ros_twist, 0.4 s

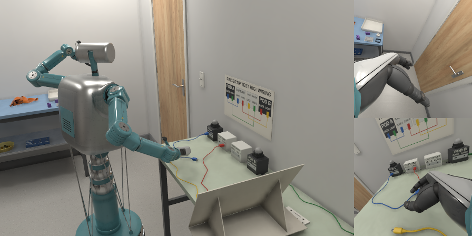R 295 -456 76, 44 74 -51, 86 -51 -1, 17, tips 15 24 124, 15 69 126, 6 43 74. L 280 458 484, 72 -46 -52, -33 -88 33, 96, tips 15 12 123, 21 -106 124, 4 -106 125. Base. Camera -715 -1604 849, 61 71 -35, 75 -66 -4

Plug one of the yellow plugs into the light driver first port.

right_twist: {linear: {x: -0.102, y: 0.020, z: -0.041}, angular: {x: 0.02, y: -0.04, z: 0.41}}
right_gripper: {position: 0.017}
right_thumb: {thumb_x: 0.000, thumb_y: 0.000, thumb_z: 0.000}
right_index: {index_x: 0.000, index_y: 0.000, index_z: 0.000}
right_middle: {middle_x: 0.000, middle_y: 0.000, middle_z: 0.000}
left_twist: {linear: {x: 0.000, y: 0.000, z: 0.000}, angular: {x: 0.00, y: 0.00, z: 0.00}}
left_gripper: {position: 0.096}
left_thumb: {thumb_x: 0.000, thumb_y: 0.000, thumb_z: 0.000}
left_index: {index_x: 0.000, index_y: 0.000, index_z: 0.000}
left_middle: {middle_x: 0.000, middle_y: 0.000, middle_z: 0.000}
cmd_vel: {linear: {x: 0.000, y: 0.000}, angular: {z: 0.000}}
